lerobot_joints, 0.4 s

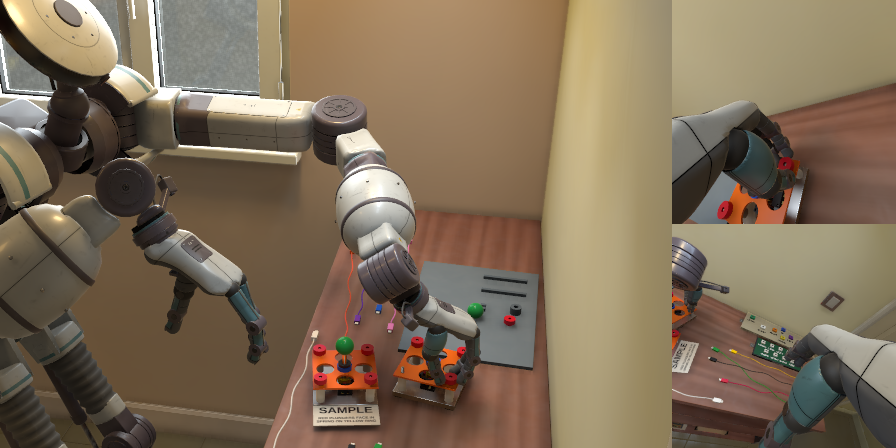R joints 83 65 -30 126 -113 98 -135, 618 -331 319, 0 0 -100, 100 0 0, 119, tips 21 -14 152, 30 130 154, 6 130 155. L joints 116 20 -104 81 56 -87 106, 874 50 72, 0 2 -100, -75 -66 -2, 15, tips 22 -41 153, 34 -78 155, 9 -74 154. Torso joints 466. Base. Camera 1216 -1279 1059, -35 82 -45, 92 40 1
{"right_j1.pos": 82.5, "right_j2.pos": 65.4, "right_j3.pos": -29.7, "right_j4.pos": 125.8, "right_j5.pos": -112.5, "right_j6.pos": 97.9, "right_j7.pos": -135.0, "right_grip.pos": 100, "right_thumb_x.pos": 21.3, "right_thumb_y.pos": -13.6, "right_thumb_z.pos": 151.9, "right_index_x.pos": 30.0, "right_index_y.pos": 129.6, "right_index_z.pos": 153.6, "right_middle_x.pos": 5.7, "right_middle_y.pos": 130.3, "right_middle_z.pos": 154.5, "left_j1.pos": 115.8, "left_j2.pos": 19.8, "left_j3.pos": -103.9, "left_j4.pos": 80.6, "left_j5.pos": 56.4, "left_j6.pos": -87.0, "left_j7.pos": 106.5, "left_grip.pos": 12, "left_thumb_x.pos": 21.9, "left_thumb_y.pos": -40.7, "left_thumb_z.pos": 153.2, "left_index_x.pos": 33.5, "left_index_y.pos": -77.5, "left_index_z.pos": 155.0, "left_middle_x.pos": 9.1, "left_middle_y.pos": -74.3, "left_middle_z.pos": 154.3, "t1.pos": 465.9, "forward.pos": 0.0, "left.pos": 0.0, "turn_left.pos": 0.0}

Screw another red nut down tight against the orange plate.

{"right_j1.pos": 82.6, "right_j2.pos": 65.4, "right_j3.pos": -29.7, "right_j4.pos": 125.9, "right_j5.pos": -112.6, "right_j6.pos": 98.0, "right_j7.pos": -135.0, "right_grip.pos": 100, "right_thumb_x.pos": 21.2, "right_thumb_y.pos": -13.5, "right_thumb_z.pos": 151.9, "right_index_x.pos": 30.0, "right_index_y.pos": 129.5, "right_index_z.pos": 153.6, "right_middle_x.pos": 5.7, "right_middle_y.pos": 130.2, "right_middle_z.pos": 154.5, "left_j1.pos": 116.6, "left_j2.pos": 29.9, "left_j3.pos": -104.6, "left_j4.pos": 88.1, "left_j5.pos": 55.7, "left_j6.pos": -59.1, "left_j7.pos": 71.0, "left_grip.pos": 0, "left_thumb_x.pos": 24.9, "left_thumb_y.pos": -72.7, "left_thumb_z.pos": 139.2, "left_index_x.pos": 30.4, "left_index_y.pos": -56.7, "left_index_z.pos": 147.6, "left_middle_x.pos": 7.8, "left_middle_y.pos": -59.3, "left_middle_z.pos": 147.7, "t1.pos": 465.7, "forward.pos": 0.0, "left.pos": -0.1, "turn_left.pos": 0.0}
